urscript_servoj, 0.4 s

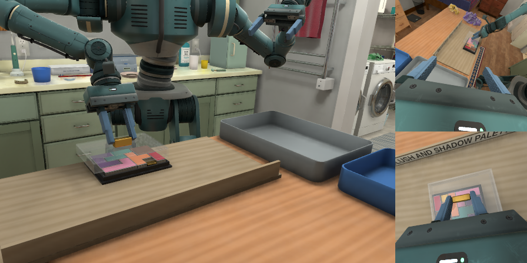R joints 89 47 -115 119 -141 52 73, 481 -136 96, 55 21 -81, 36 -93 1, 42. L joints -28 54 64 137 -63 81 -24, 299 294 331, 50 -69 -53, -80 -60 2, 110. Torso joints 436. Base. Camera 1179 -150 355, -91 25 -33, 25 97 5
servoj([1.5553, 0.8149, -1.9995, 2.0763, -2.4570, 0.9052, 1.2733]) # right
rq_move(157) # right
servoj([-0.4837, 0.9425, 1.1109, 2.3969, -1.0956, 1.4182, -0.4207]) # left
rq_move(0) # left
set_torso([0.436])
set_base([0.000, 0.000, 0.0000])

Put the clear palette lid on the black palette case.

servoj([1.5136, 0.8010, -2.0020, 2.1508, -2.5425, 0.9711, 1.3614]) # right
rq_move(171) # right
servoj([-0.4826, 0.9448, 1.1134, 2.3965, -1.0932, 1.4191, -0.4180]) # left
set_torso([0.434])
set_base([0.000, 0.000, 0.0001])
